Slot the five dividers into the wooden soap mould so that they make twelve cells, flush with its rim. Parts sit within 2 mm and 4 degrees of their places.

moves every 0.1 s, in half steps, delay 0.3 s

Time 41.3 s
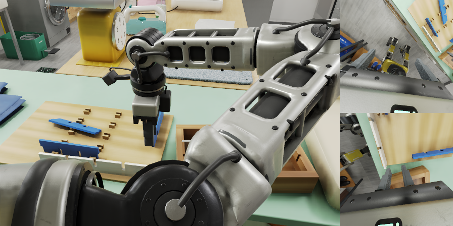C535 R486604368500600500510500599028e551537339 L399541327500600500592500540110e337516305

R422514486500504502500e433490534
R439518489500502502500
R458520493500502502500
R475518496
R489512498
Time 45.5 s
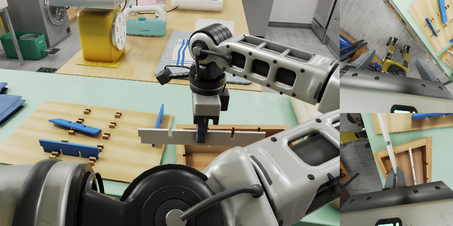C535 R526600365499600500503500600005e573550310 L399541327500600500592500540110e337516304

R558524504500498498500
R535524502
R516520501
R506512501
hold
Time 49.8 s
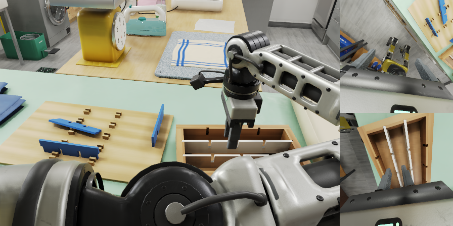C535 R532602367500600501502499600028e573550310 L399541328500600500592500540110e337516305

R396504511500506502500e452464572
R396502511500506502500
R397502513500506502500
R397504513500506502500
R396504511500506502500
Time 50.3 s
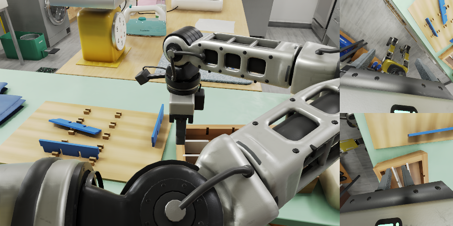C535 R503603370500600500507500600028e560540331 L399541327500600500592500540110e337516305

R396502511e417480560
R396502511500504500500e412478552
R397504513500506500500
R396504511500506502500
R402506510502506502500
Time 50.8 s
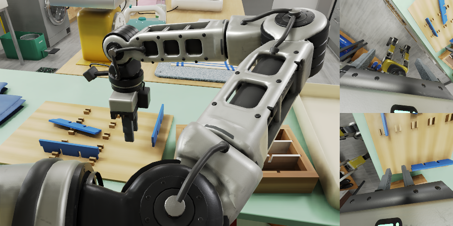C535 R475604373500600500512500599028e538535348 L399541327500600500592500540110e337516305

R410508510
R424514510500504502500
R440518507
R460520503
R476516502
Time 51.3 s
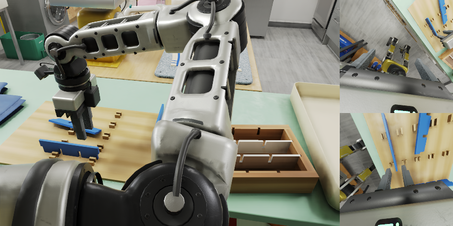C535 R448606376500600500517500598028e515536357 L399541327500600500592500540110e337516305

R488512502
hold
hold
hold
R500514500
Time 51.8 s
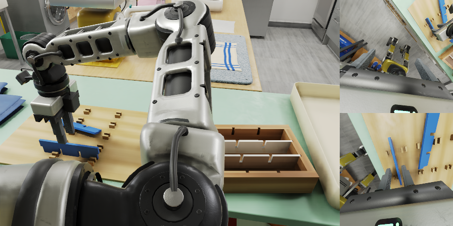C535 R440610377500600500518500598028e508539359 L399541327500600500592500540110e337516305

R502530500
R502540500
R500542500
R500534500
R500524500e492504501
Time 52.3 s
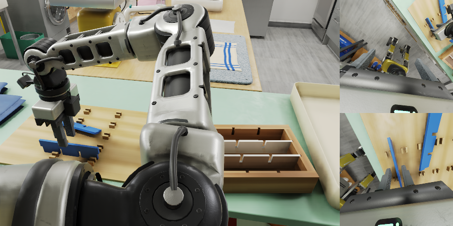C535 R441614377500600500518500598028e508541359 L399541327500600500592500540110e337516305

Re494500501
R498502500
R500500500
R500500500500500500472
hold
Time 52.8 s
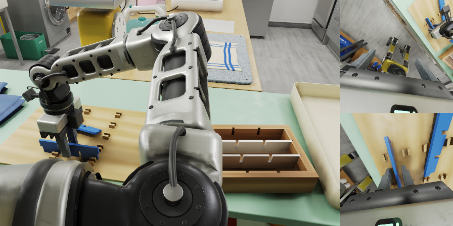C535 R441621377500600500518500598028e507543360 L399541327500600500592500540110e337516304

hold
hold
R500498500
R500484500
R500464500
R500442500
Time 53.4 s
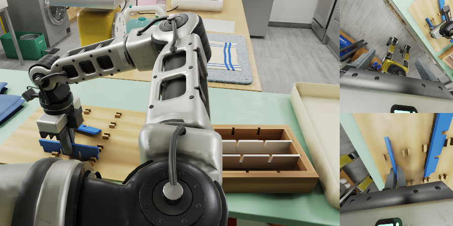C535 R441621377500600500518500598005e507543360 L399541327500600500592500540110e337516304

R504428499500502498500
R522424500500510498500
R542432498500520500500
R562458497500528500500
R574484495498534500500e567482478
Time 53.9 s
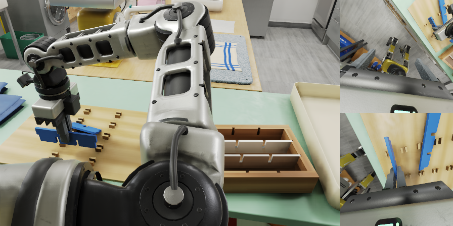C535 R441607377500600500520500598005e510536358 L399541327500600500592500540110e337516304

R578498494498536500500
R579500496500536500500
R579502496500536498500
R579502496500536498500
R579500496500536500500
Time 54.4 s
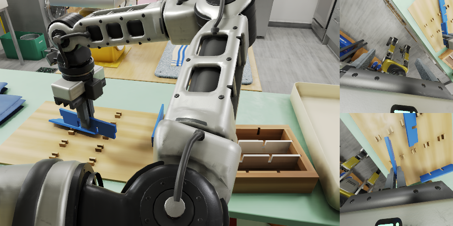C535 R460600376499600500547500588005e529531352 L399541327500600500592500540110e337516305

R579502496500536500500
R579502496500536500500e560504459
R578502494500536498500e559504455
R578500494500536498500e553510456
R579500496498536500500e551516454
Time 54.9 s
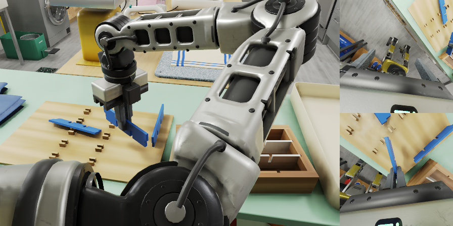C535 R481600375500600501574500567005e547533342 L399541327500600500592500540110e337516304

R579500496500536500500
R579502496500536498500
R579502496500536498500
R579502496500536500500
R574506495500534500500
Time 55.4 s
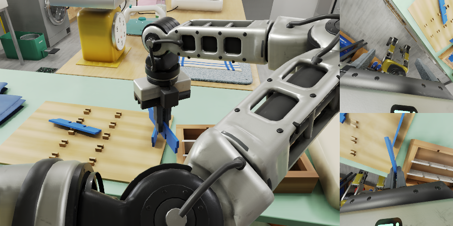C535 R503600373500600500593500538005e561537328 L399541327500600500592500540110e337516305

R568512496500530498500
R557518498500524498500
R544524498500518500500
R530524497500510500500
R516518499
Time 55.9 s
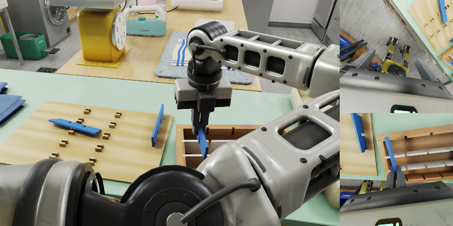C535 R523602372500600500600500507005e570545316 L399541327500600500592500540110e337516304

R504510501
hold
hold
hold
R500502498
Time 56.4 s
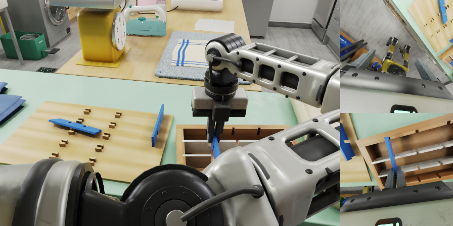C535 R528607372500600500600500501005e571548314 L399541327500600500592500540110e337516304

R500508498
R500516498
R500522498
R500524500
R500524500
R500524500
